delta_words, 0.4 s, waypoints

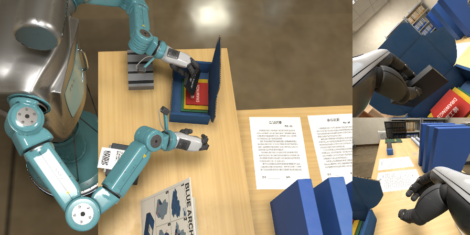R 149 1275 513, 30 77 57, 88 0 -47, 30, tips 15 24 124, 21 69 125, 4 70 125. L 133 1286 752, 48 87 -8, -85 49 22, 7, tips 15 -34 124, 22 -55 125, 4 -56 126. Base. Camera 1453, 6 91 41, 100 -6 0

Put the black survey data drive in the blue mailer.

R right 0 close 1t500500500 L right 12 down 5 near 3 tipnear 3 ccw 10 tipright 6 close 7t501484495i499511496m500505498 B500500500
